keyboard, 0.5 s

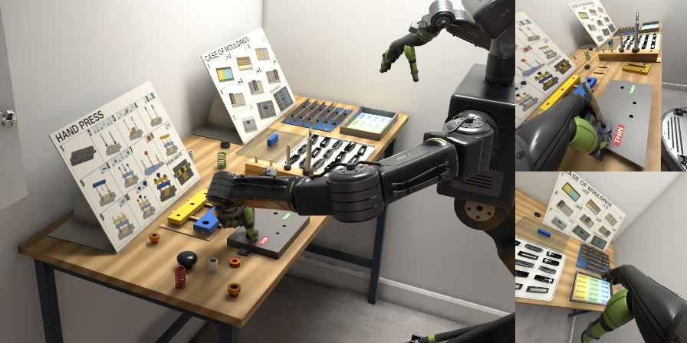R 439 596 1942, -1 100 0, -69 -1 73, 96, tips 15 -12 123, 21 106 124, 4 106 125, -13 107 122, -28 104 102. L 2 793 1326, 37 92 12, 30 1 -95, 11, tips 16 -29 124, 15 -66 125, 6 -44 65, -10 -41 58, -21 -40 52. Base. Camera 828, 1 43 90, 100 -2 0

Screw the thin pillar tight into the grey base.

R> a1 L> d1 f1 w5 e43 j1 x11 thumb -1 0 -1 middle 0 -1 0 ring -1 -1 -1 little 0 -1 -1
